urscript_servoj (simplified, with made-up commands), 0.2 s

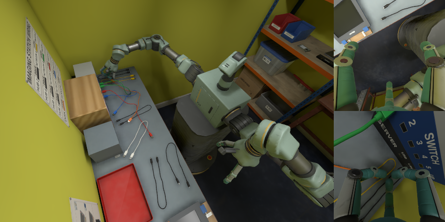R joints 121 78 -125 83 -113 68 -122, 529 -623 865, 49 -14 -86, 25 -92 30, 13, tips 0 -15 133, 11 7 132, -13 7 132. L joints 155 63 -104 114 -113 160 -101, 270 334 1126, 0 0 -100, 0 -100 0, 142, tips 0 82 147, 71 -41 147, -71 -41 147. Torso joints 220. Base. Camera 630 328 1714, -34 -45 -82, -86 49 9
right: servoj([2.1149, 1.3679, -2.1738, 1.4428, -1.9800, 1.1884, -2.1296])
right: rq_move(232)
right: set_thumb([0.000, -0.015, 0.133])
right: set_index([0.011, 0.007, 0.132])
right: set_middle([-0.013, 0.007, 0.132])
left: servoj([2.7040, 1.0974, -1.8100, 1.9920, -1.9797, 2.7924, -1.7648])
left: rq_move(0)
left: set_thumb([0.000, 0.082, 0.147])
left: set_index([0.071, -0.041, 0.147])
left: set_middle([-0.071, -0.041, 0.147])
set_torso([0.220])
set_base([0.000, 0.000, 0.0000])

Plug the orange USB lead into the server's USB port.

right: servoj([2.1409, 1.3701, -2.1814, 1.5471, -2.1680, 1.2869, -1.8164])
right: rq_move(222)
right: set_thumb([0.000, -0.018, 0.133])
right: set_index([0.014, 0.008, 0.132])
right: set_middle([-0.015, 0.008, 0.132])
set_base([0.000, 0.000, 0.0004])
